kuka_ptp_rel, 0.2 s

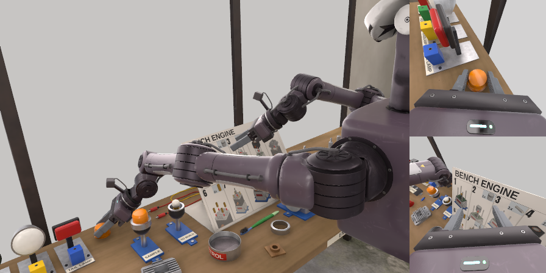R joints 86 36 -68 119 -67 -32 -54, 535 25 247, 67 46 -58, 57 -82 0, 69. L joints 87 21 -121 35 -61 -27 -9, 725 452 26, 36 68 -63, 88 -47 0, 44. Torso joints 663. Base. Camera -197 699 618, 76 -56 -33, -61 -79 -6

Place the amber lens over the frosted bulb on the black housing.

R: PTP_REL {A1 0.01, A2 -0.01, A3 0.00, A4 0.04, A5 -0.03, A6 -0.03, A7 0.05}
L: PTP_REL {A1 1.46, A2 1.00, A3 0.20, A4 1.98, A5 -0.91, A6 -0.23, A7 0.07}
L: GRIP(37.7)
